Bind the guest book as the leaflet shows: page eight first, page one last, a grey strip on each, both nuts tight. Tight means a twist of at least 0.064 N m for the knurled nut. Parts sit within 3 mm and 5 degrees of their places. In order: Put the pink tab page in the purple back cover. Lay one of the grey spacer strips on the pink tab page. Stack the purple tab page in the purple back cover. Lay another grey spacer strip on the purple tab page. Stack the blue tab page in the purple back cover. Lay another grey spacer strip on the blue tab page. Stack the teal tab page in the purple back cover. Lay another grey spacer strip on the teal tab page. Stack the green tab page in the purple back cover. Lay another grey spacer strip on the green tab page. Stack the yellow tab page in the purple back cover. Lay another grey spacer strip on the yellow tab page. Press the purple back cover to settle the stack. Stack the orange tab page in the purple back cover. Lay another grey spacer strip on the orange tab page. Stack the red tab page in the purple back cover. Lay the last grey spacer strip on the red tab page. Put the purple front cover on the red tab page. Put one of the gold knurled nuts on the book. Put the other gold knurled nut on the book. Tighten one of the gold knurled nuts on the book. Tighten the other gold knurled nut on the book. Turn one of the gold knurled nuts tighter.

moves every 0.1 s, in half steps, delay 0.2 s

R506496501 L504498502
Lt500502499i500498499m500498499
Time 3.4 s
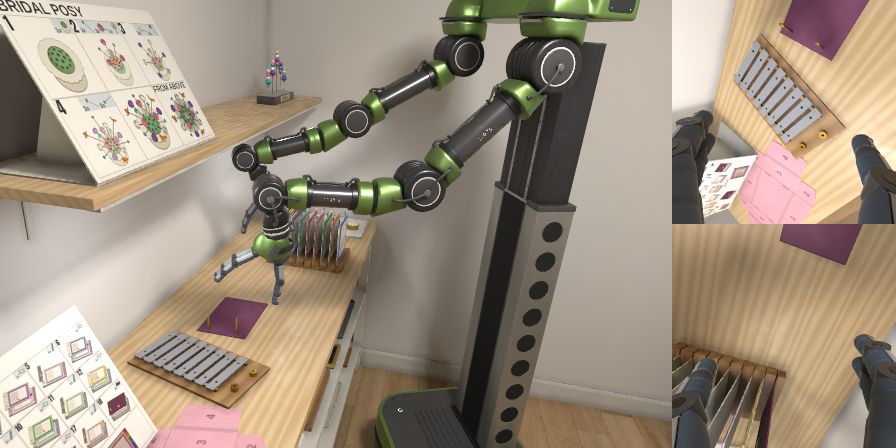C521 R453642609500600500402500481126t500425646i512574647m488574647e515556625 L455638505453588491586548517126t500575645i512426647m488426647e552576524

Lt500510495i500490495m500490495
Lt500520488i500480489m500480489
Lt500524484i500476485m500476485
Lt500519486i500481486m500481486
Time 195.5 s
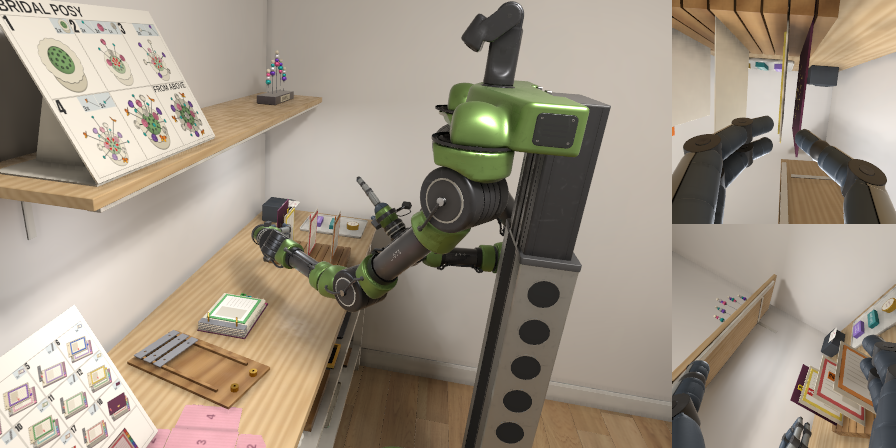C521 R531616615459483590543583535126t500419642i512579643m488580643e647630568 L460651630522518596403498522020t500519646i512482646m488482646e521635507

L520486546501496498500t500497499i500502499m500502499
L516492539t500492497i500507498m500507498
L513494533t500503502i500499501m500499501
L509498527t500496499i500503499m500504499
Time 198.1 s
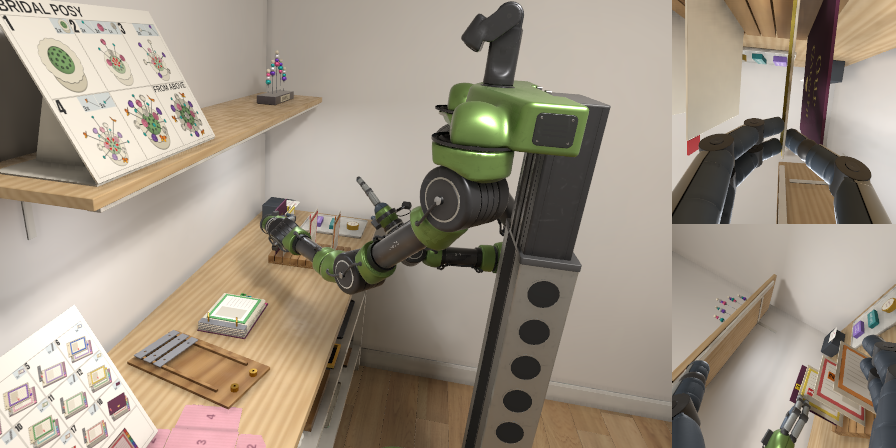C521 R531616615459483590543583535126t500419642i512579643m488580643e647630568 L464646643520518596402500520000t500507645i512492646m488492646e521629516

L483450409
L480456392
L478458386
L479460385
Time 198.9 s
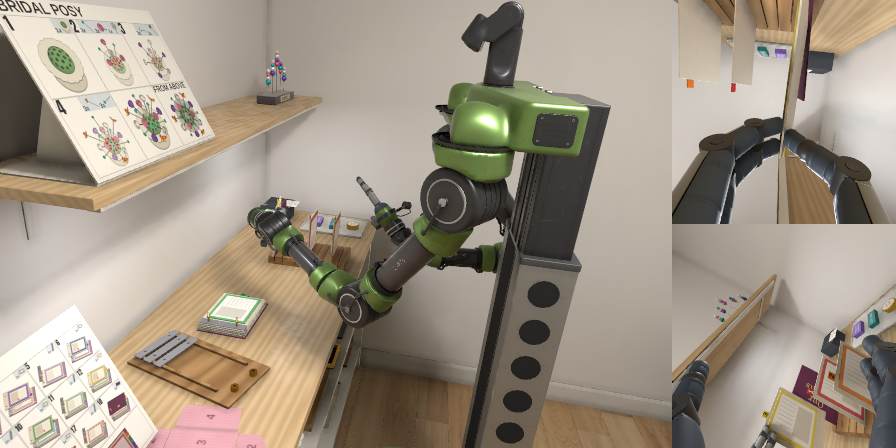C521 R531616615459483590543583535126t500419642i512579643m488580643e647631568 L458632615519518596402500520000t500507644i512492646m488491646e524641498

L541442480474534516500
L546444492474536516500
L550444498474536516500t500481490i500517492m500519491
L552444503474536516500t500479488i500519490m500521489
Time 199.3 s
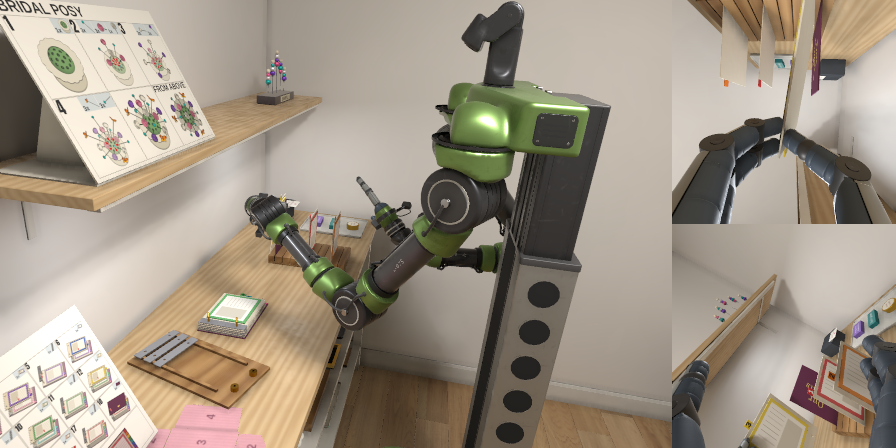C521 R531616615459483590543583535126t500419642i512579643m488580643e647631568 L461623607531531590406496534000t500506644i512492646m488491646e520640498

L553444506474536516500t500481489i500517491m500519490
L552444508474536516500t500485492i500514493m500516492
L550444507474536516500t500482491i500516493m500518491
L550444507474536516500t500481490i500516493m500519490
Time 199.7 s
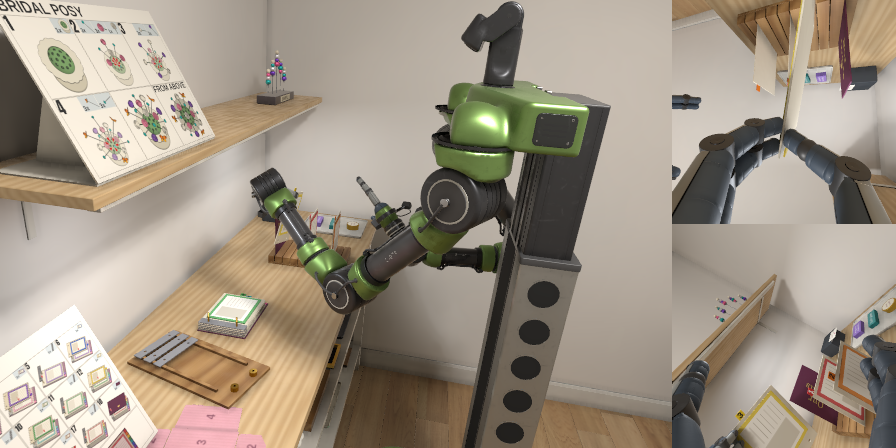C521 R531616615459483590543583535126t500419642i512579643m488580643e647630568 L470614607545547576416494553000t500507644i512492646m488491646e514633504

R498498495 L550444507474536516500t500480488i500516492m500520489
R475498483500496496500 L550444507474536516500i500516492
R447496472499494493500 L550444507472536515500
R417496456500490487500 L551442505472534515500
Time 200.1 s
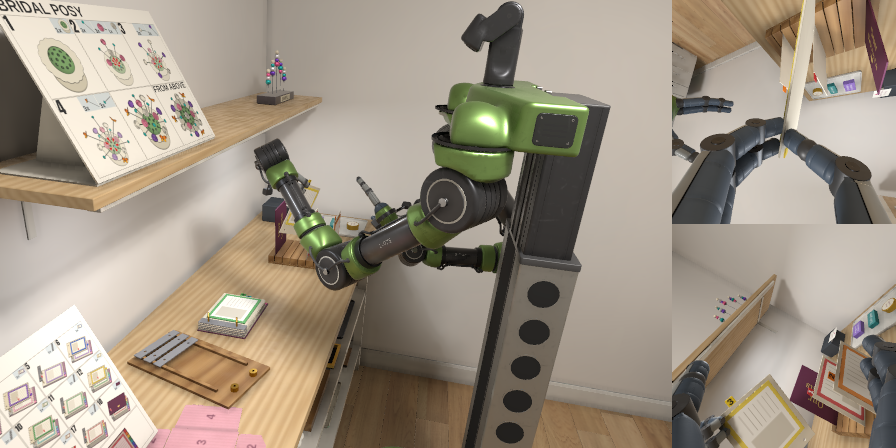C521 R531616615459483590543583535126t500419642i512579643m488580643e647631568 L479605608553562557429496571000t500507644i512493645m488491646e509623514

R398494445501488485500 L553442506472534515500t500479488i500517491m500521489
R392490435501488485500 L554442504474534516500
R394484434499488484500 L554444504476534517500
R410482439498490486500 L548450502479528514500
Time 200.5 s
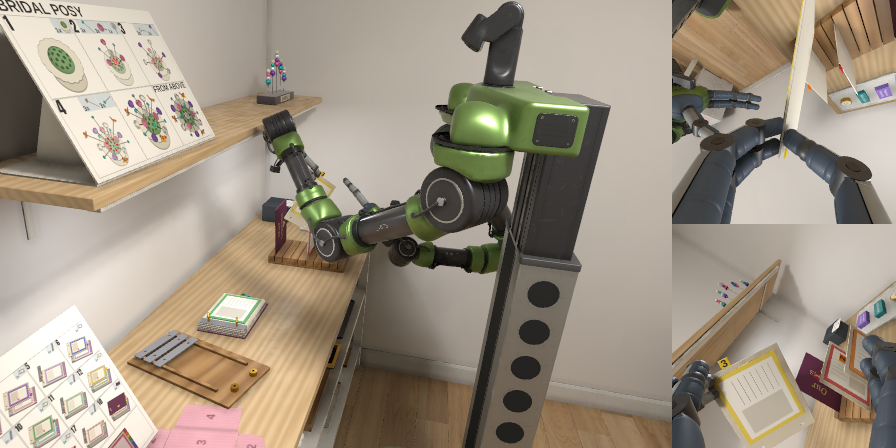C521 R519615610454486588546581537126t500419642i512579643m488580643e638638577 L487597609557575535445503584000t500507644i512493645m488491646e507610524

R431482450499490488500 L540462500483522512500
R459488466 L525476499
L514488498494506504500
hold
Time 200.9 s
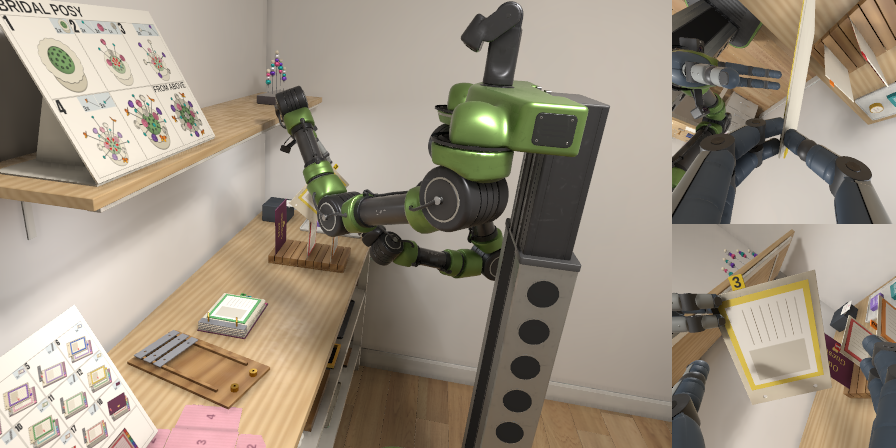C521 R502613600448491585551577539126t500419642i512579643m488580643e622647581 L495589610554583515460510591000t500507644i512493645m488491646e509598533

hold
hold
R496496512504504496500
R489496526507510490500
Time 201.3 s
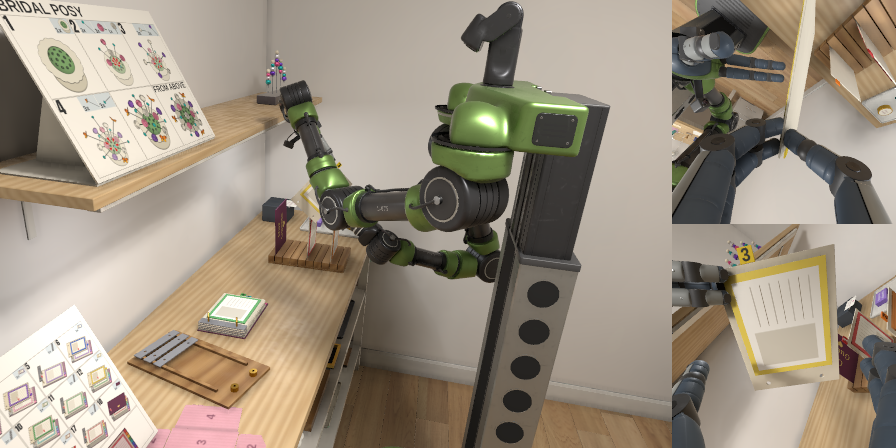C521 R500613598447491584551576540126t500419642i512579643m488580643e620648581 L497587610553584511462512592000t500507644i512493645m488492646e510596535

R483494539508512488500
R481494542507512490500
R482494540505508494500
R482494536 Li500516492m500522488
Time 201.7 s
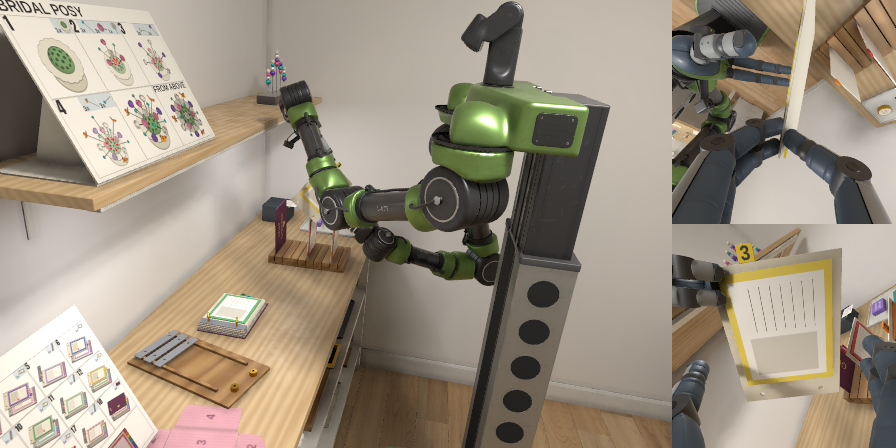C521 R498612602451491587557572540126t500419642i512579643m488580643e618649578 L497587610553584511462512592000t500507644i512493645m488492646e510596535

R483494534501500498500
R485494530
R490496520
Lt500481490i500515493m500520489
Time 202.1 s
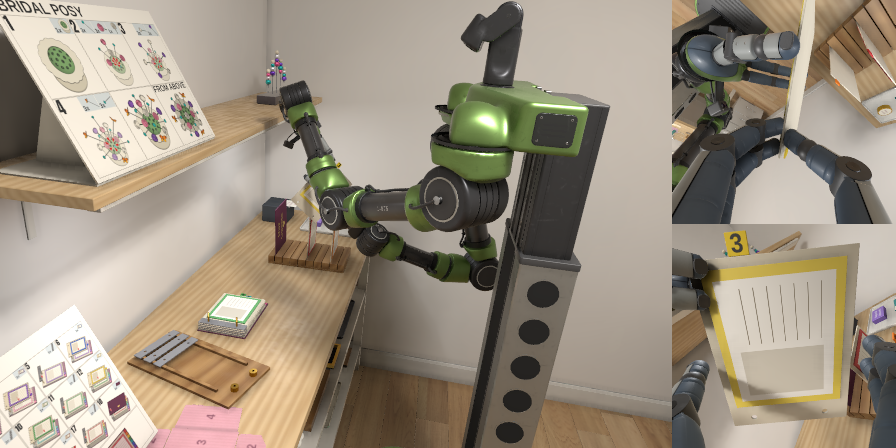C521 R495611609453490588559570540126t500419642i512579643m488580643e615650573 L496587610553584511462512592000t500507644i512493645m488492646e510596535

R500498500 Lt500486494i500511496m500517492
hold
Li500511495
Lt500485493m500516492
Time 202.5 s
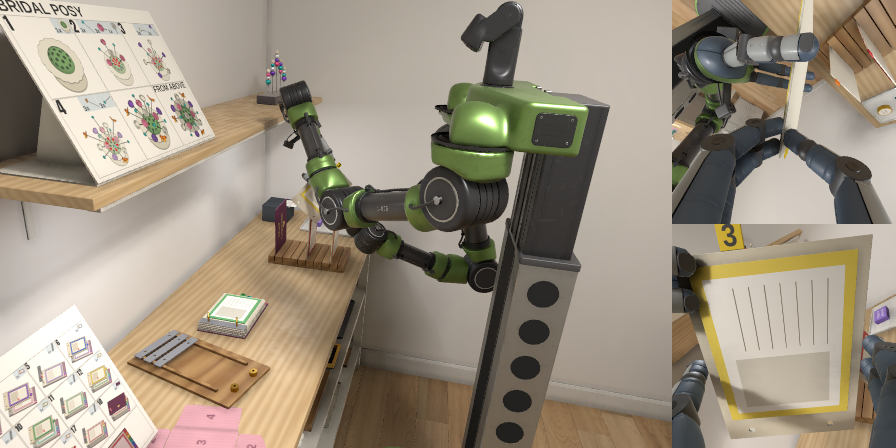C521 R493611611452491587559570540126t500419642i512579643m488580643e614651571 L496587610553584511462512592000t500507645i512493646m488492646e510596535

hold
R502498496
R501498494
hold
hold
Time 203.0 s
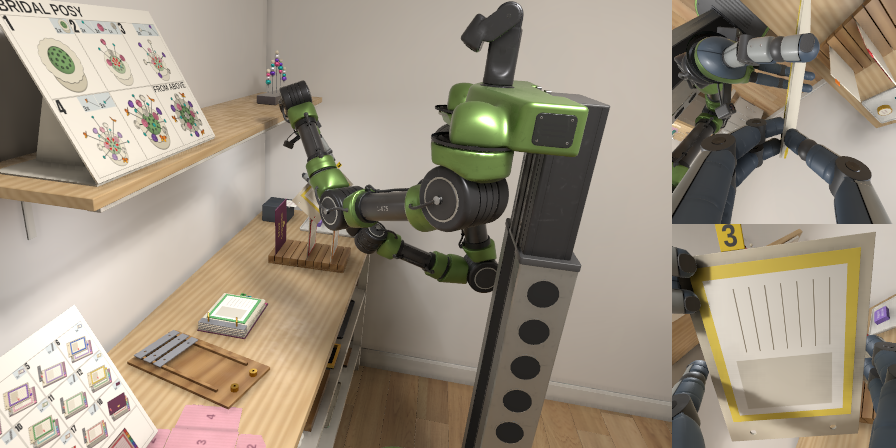C521 R493611611452491587559570540126t500419642i512579643m488580643e614651571 L497587610553584511462512592000t500508645i512493646m488492646e510596535

hold
Rt500504503i500498502m500495503
Rt500512503i500490503m500488503
Ri500489503
Rt500503501i500491502m500501500
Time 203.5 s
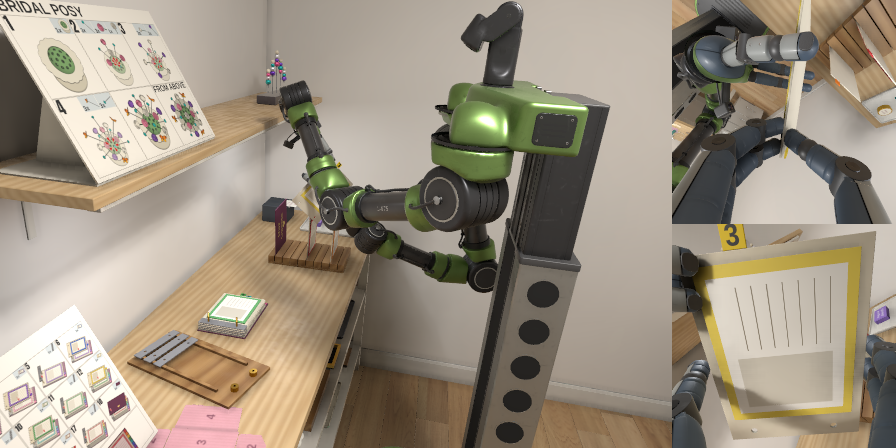C521 R493611611452491587559570540126t500421644i512579644m488578645e614651571 L497587610553584511462512592000t500508645i512493646m488492646e510596535

Rt500503502i500501501m500499502
Rt500507504i500499502m500495503
Rm500492504
Rt500508503i500494503m500491503
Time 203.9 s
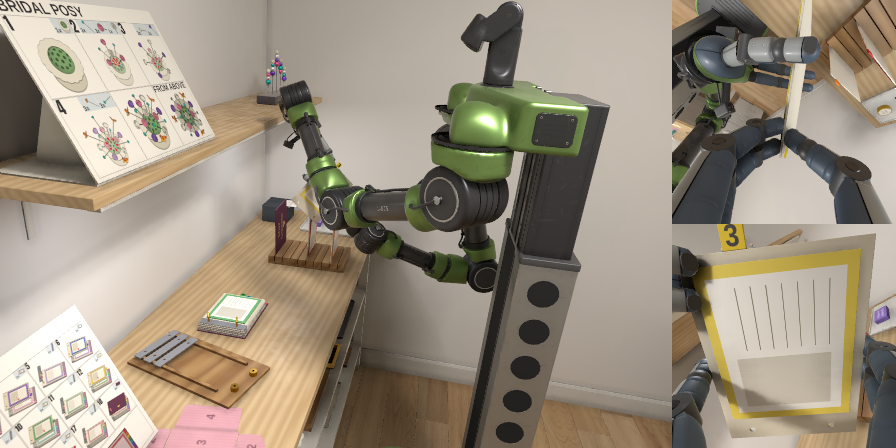C521 R493611611452491587559570540126t500426645i512574645m488575646e614651571 L496587610553584511462512592000t500508645i512494646m488492646e510596535

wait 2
R502496496m500493502 L500496496t500492497i500505498m500509496
R500494496 L496492494t500499500i500501500m500501500
L483476485t500501500i500498500m500499500
L470462476t500503500i500497500m500497500
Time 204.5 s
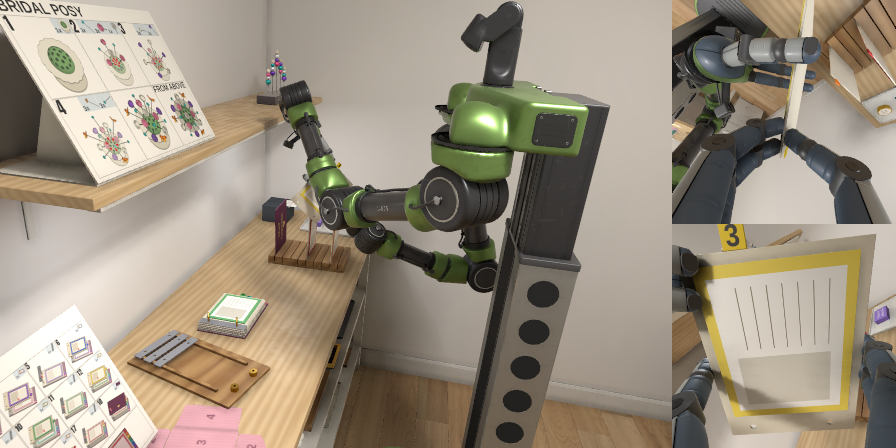C521 R493611611452491587559570540126t500426646i512574646m488574646e614651571 L496587610553584511462512592000t500508645i512493646m488491646e510596535

L471464477t500503499i500496499m500497499
L485478486t500508500i500492500m500492500
Lt500516500i500484501m500484500
Lt500523500i500477501m500478500
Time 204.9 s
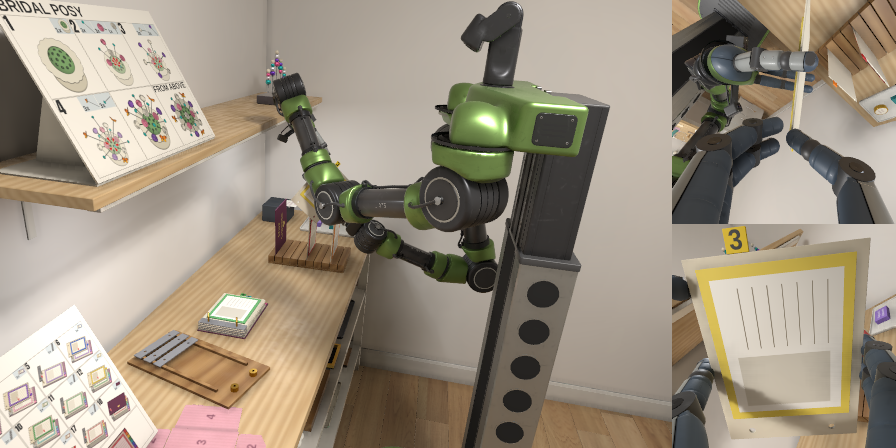C521 R493611611452491587559570540126t500426646i512574646m488573646e613651571 L492582607553584511462512592005t500511645i512490645m488488646e507593534

Lt500527500i500473501m500473500
Lt500528500i500471500m500472500
Lt500528500i500471500m500472500
Lt500525500i500471499m500472500
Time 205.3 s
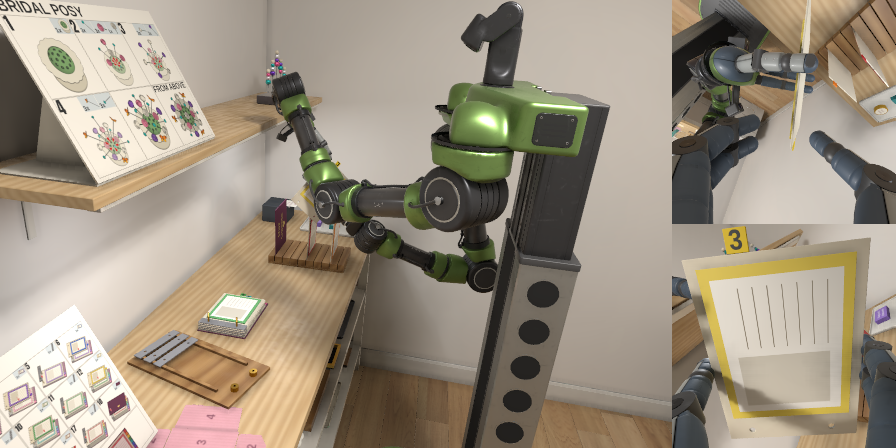C521 R493611611452491587559570540126t500426646i512574647m488573646e613651571 L492582607553584511462512592056t500538646i512465647m488464647e506592534

Lt500524499i500476499m500472498
Lt500518498i500481497
Lt500513497i500488497m500490497
Lt500506498i500494498
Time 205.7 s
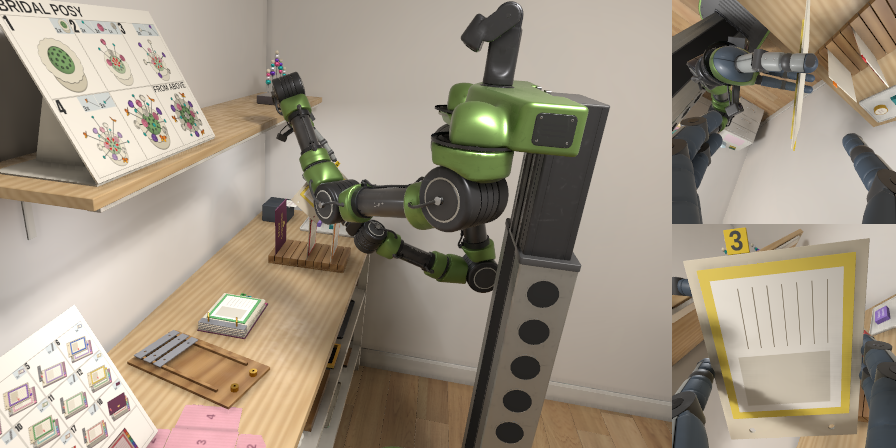C521 R493611611452491587559570540126t500426646i512574647m488573646e613651571 L492582607553584511462512592123t500570646i512431647m488428647e506592534

hold
L498498495502500501500m500499500
Ri500496502m500493503 L483502480506492505500
L461508461512482508500
L444520446516472512500
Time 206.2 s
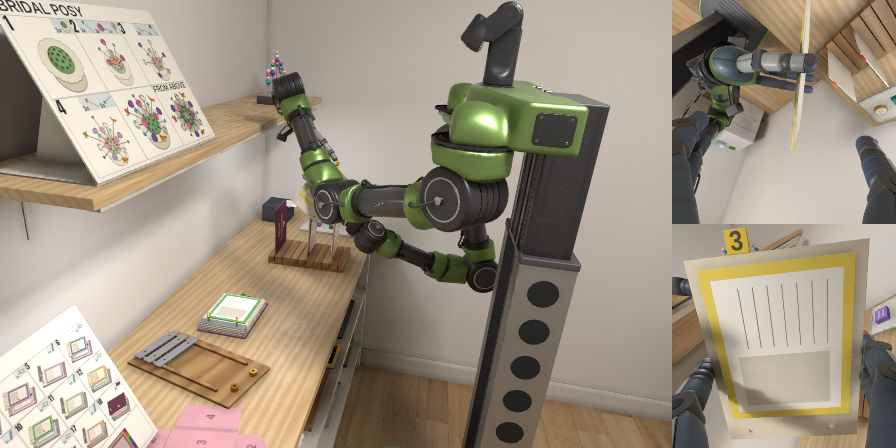C521 R493611611452491587559570540126t500426646i512574647m488573646e613651571 L492582607553584511462512592126t500578643i512423644m488423644e506592534

L436532439521466517500
L435540441522464518500
R500500496 L437546446522462518500
R491516491492500498500 L439546456521460517500
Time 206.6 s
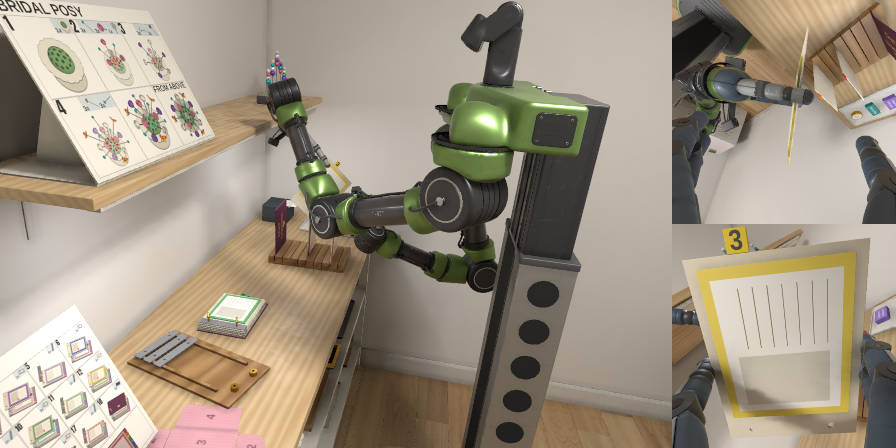C521 R493611611452491587559570540126t500427646i512575647m488574646e613651571 L483585600545586525450502586126t500578643i512423644m488422645e504601527

R476538481481498493500 L440546463521460517500
R461558471470496489500 L438542472521458517500
R451570464462494486500 L436540480522458515500
R447574458459494484500 L434536489520458514500
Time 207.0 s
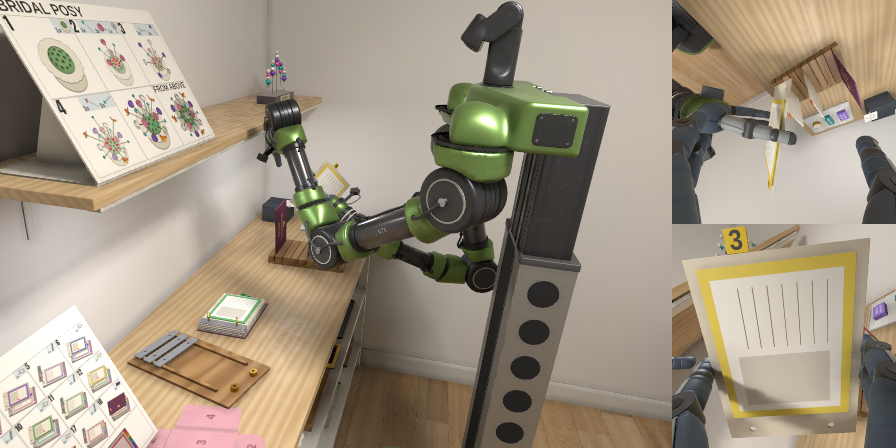C521 R492613610452495588560571537126t500427646i512575647m488574646e612652572 L472593593528585544432485572126t500578643i512423644m488422645e505616518

R446574455457494483500 L432534497519458512500
R446570455458496481500 L428532506519456512500
R448568456457496479500 L422530513519456512500
R448562456457496479500 L414530515519456512500
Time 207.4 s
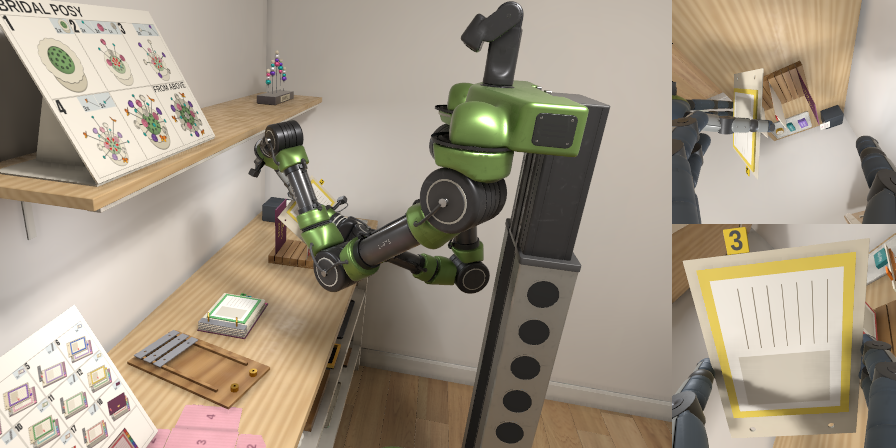C521 R483626604450518585565572523126t500427646i512575647m488574646e603654574 L460599591509581559418472551126t500578643i512423644m488422645e510625511

R448560456457494479500 L409528513518456509500
R450556457460496478500 L401528498517454506500
R451554455460496478500 L395526481516452504500
R452552454461496476500 L393526460514452498500
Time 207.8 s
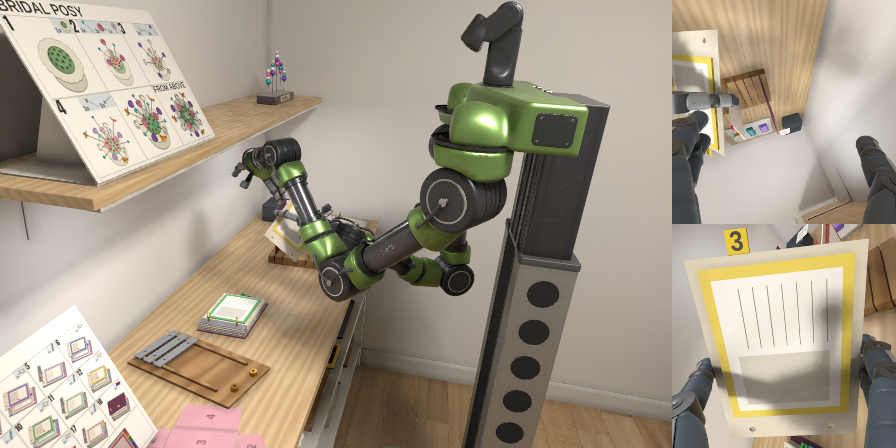C521 R473638596452544576573568507126t500427646i512574647m488574647e592656572 L445605594488574567411463525126t500578643i512423644m488422645e513629508

R452550454459496475500i500497500m500493502 L393528440512454495500
R452550454459496475500t500503500i500497500m500498500 L401534422509454491500
R452548454461496476500t500496498i500501499m500503498 L408538407506454487500
R450548453461496476500t500497498i500498499m500501498 L424548397502456483500
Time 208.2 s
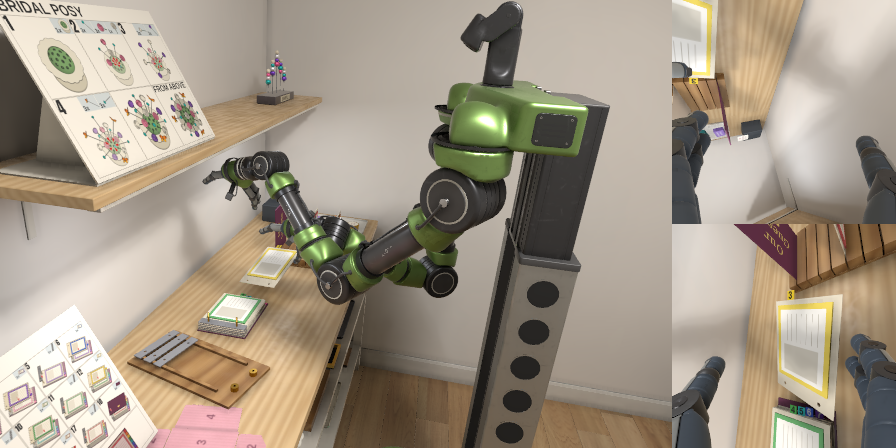C521 R465648589458567562582557494118t500433648i512570648m488567649e580656570 L427609589470568567407463497126t500578643i512423644m488422645e511630506

R450546453461496474500t500497499i500501500m500503499 L435552392498458481500
R450546453461496474500t500504501i500497501m500498501 L448562389495460479500
R460536460469496478500t500498499i500501499m500501499 L463552408494466481500
R477520475t500502500i500498500m500497500 L481532444
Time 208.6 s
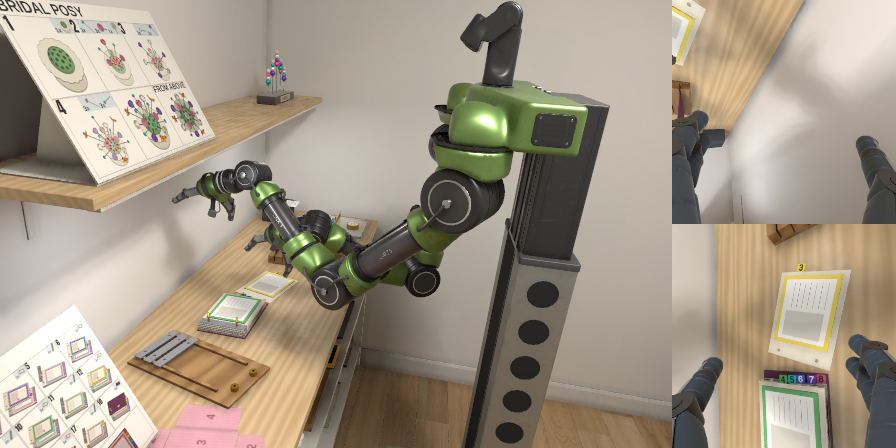C521 R456657580469584543590542484120t500431646i512569647m488568647e566655567 L412617573460570559408471472126t500578643i512423644m488422645e508631501

Rt500504501i500496501m500496501
Rt500500499i500500499m500500499
Rt500499500i500501500m500501500
R503504508496502498500t500501499i500499499m500499499 L502504492499498497500
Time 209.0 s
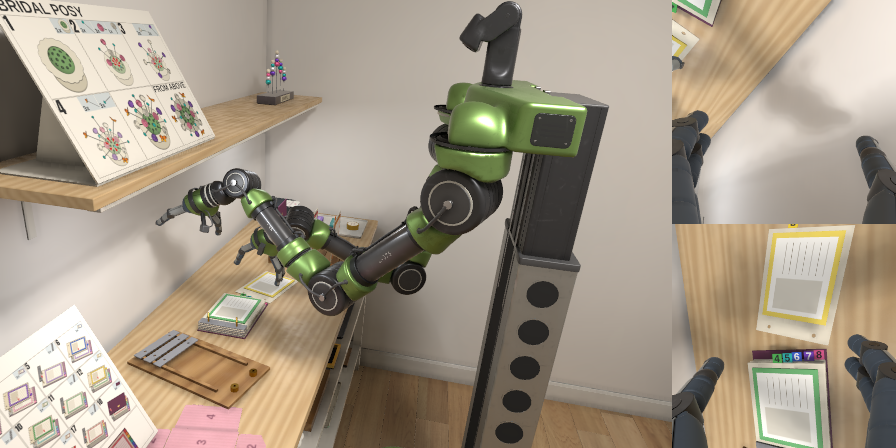C521 R451662575477592531593530481116t500433647i512567648m488566648e558653566 L407624561458575552411478459126t500578643i512423644m488422645e507632498

R505516527490506493500t500502499i500497499 L503524472496490491500
R508532551481512488500i500497499 L501546449492482485500
R511544572472518484500t500501500i500501500 L503566430488474479500
R514552585467522481500i500499500 L503576417487470473500
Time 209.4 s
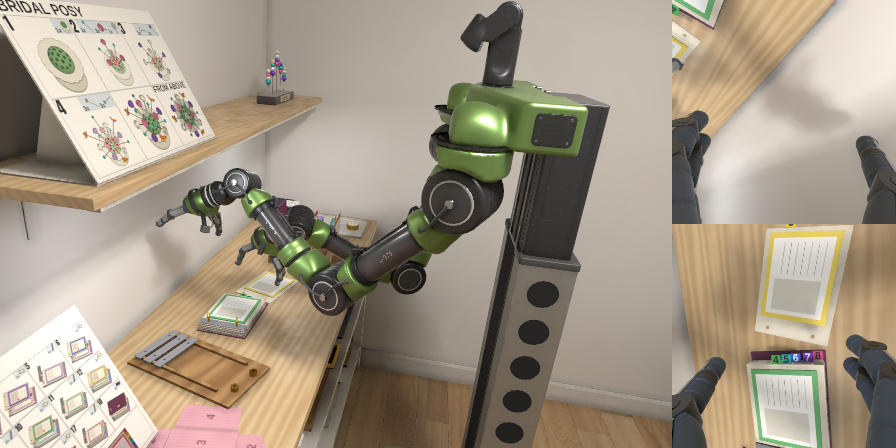C521 R451663576478593529594528479113t500435646i512565647m488565647e558653567 L407625559458576550412479458126t500578643i512423644m488422645e507632498

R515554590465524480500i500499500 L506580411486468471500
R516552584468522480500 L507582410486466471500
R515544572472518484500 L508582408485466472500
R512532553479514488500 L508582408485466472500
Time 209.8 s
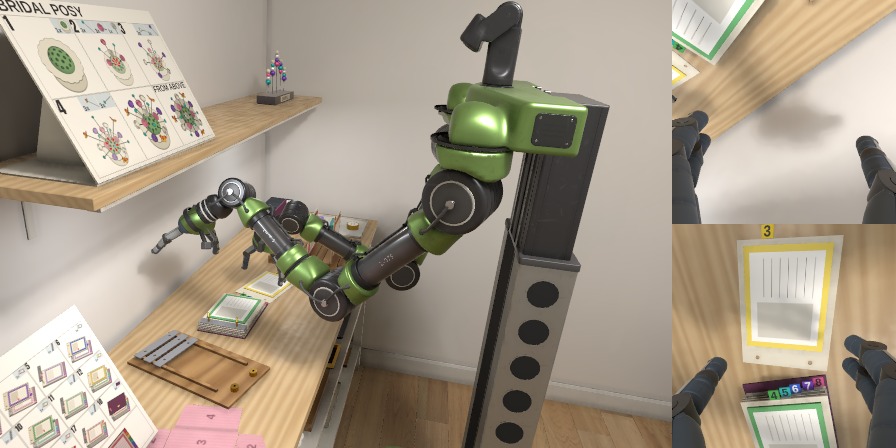C521 R453672589491599514592514465111t500435646i512564647m488564647e555652571 L407638546462584538417488445126t500578643i512423644m488422645e508634495

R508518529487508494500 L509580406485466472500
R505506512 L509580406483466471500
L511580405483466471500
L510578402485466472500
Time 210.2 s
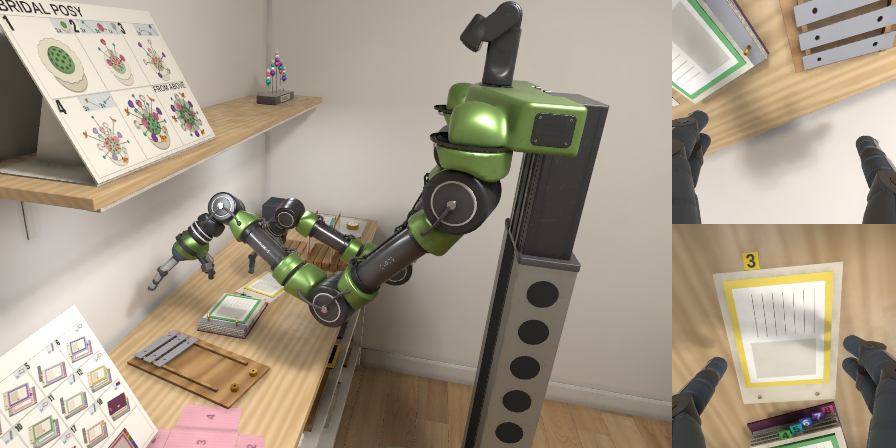C521 R456678599500600500589500455111t500436646i512564647m488564647e552651576 L408652531471593524428495431126t500578643i512423644m488422645e507635491

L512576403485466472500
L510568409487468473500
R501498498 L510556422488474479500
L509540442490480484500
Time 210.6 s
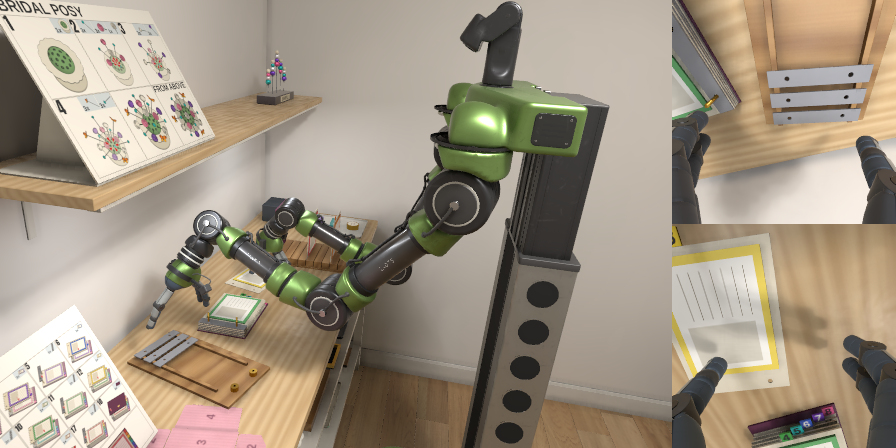C521 R456678600500600500589500455111t500436646i512564647m488564647e552651576 L410666514483598511443499418126t500578643i512423644m488422645e505635487

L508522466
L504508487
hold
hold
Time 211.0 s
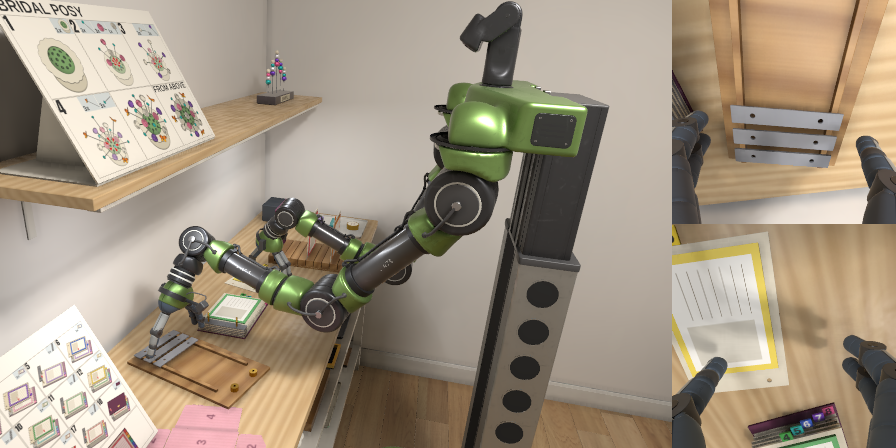C521 R456678600500600500589500455111t500436646i512564647m488564647e552651576 L412674503493600503454500411126t500578643i512423644m488422645e503634485

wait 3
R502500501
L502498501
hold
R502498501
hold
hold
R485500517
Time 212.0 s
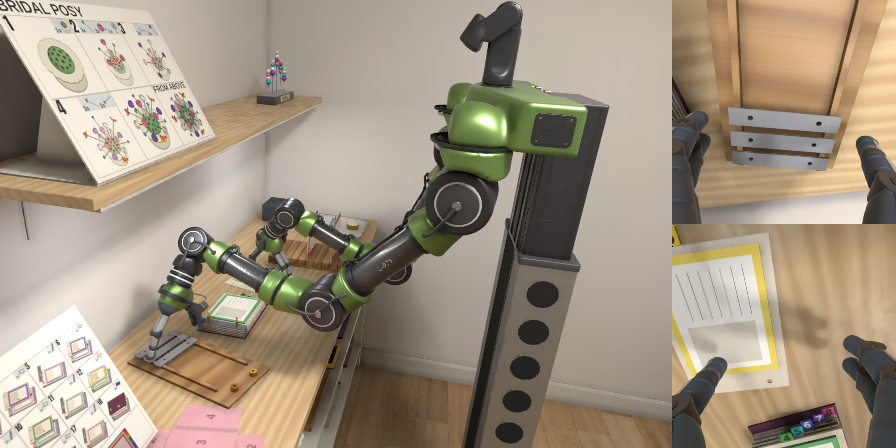C521 R456679600500600500589500455111t500436646i512564647m488564647e552651576 L412674503494600503455500411126t500578643i512423644m488422645e503634485

R470504534
R455506549
R452508552
R453506550
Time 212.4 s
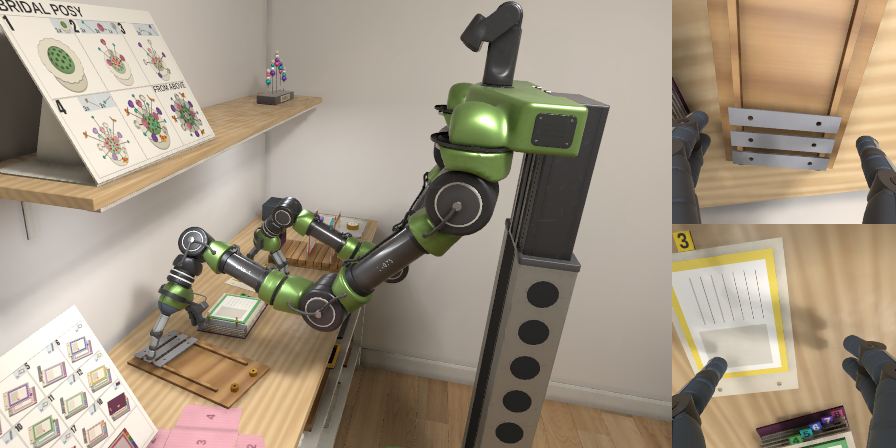C521 R453679603500600500589500455111t500436646i512564647m488564647e550650577 L412674503493600503455500411126t500578643i512423644m488422645e503634485

R460504545
R474500530
hold
hold
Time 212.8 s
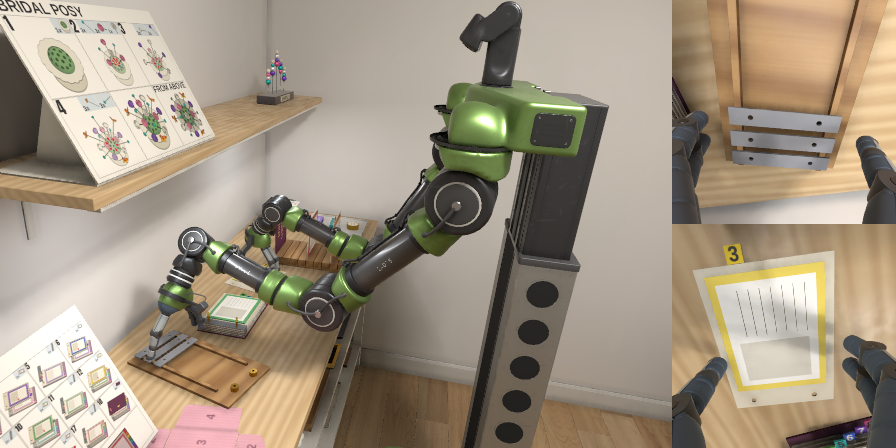C521 R445680612500600499589500455111t500436646i512564647m488564647e542647581 L412674503494600503455500411126t500578643i512423644m488422645e503634485

hold
R502512496502498501500
R503524495
R503532495
R502528496
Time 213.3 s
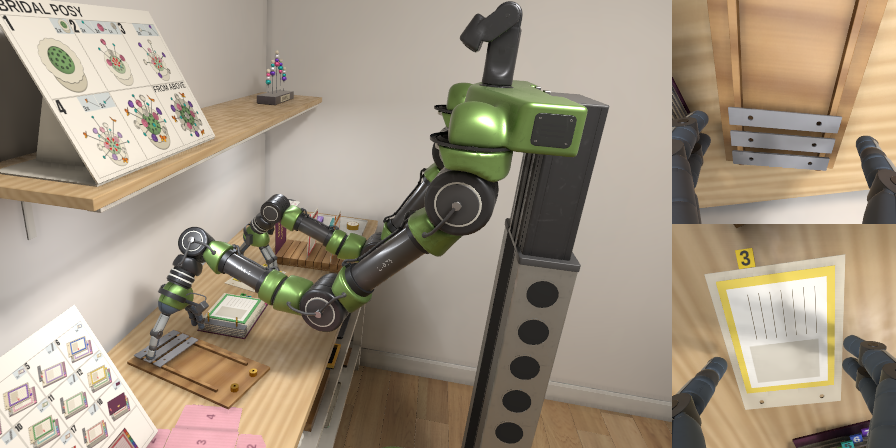C521 R444680613500600500589500455111t500436646i512564647m488564647e541646582 L412674503494600503455500411126t500578643i512423644m488422645e503634485

R501522498
R501520498
R503522499t500499499m500499500
Rm500498500
